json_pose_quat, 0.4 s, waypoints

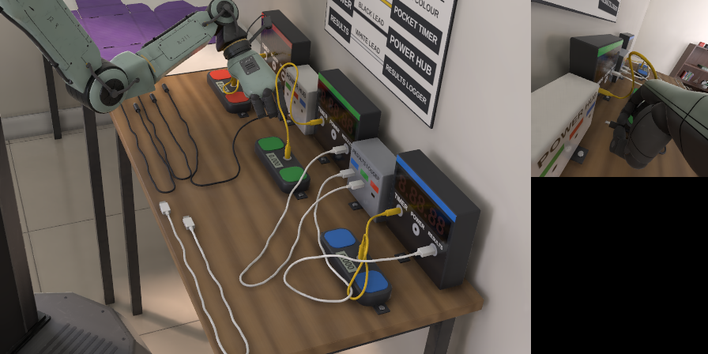R 416 465 829, 31 15 -94, 71 -69 13, 0, tips 23 44 129, 25 67 131, 9 54 76, -14 52 67. Base. Camera 1005 -902 1702, -34 75 -57, 90 43 4
{"arm": {"position": [0.416, 0.465, 0.829], "rotation": [0.006, -0.903, -0.392, -0.176], "gripper": 0.000, "thumb": [0.023, 0.044, 0.129], "index": [0.025, 0.067, 0.131], "middle": [0.009, 0.054, 0.076], "ring": [-0.014, 0.052, 0.067]}, "base": [0.000, 0.000, 0.000]}

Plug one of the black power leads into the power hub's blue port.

{"arm": {"position": [0.420, 0.470, 0.829], "rotation": [0.027, -0.903, -0.393, -0.174], "gripper": 0.001, "thumb": [0.024, 0.059, 0.121], "index": [0.027, 0.053, 0.122], "middle": [0.009, 0.055, 0.073], "ring": [-0.014, 0.053, 0.066]}}
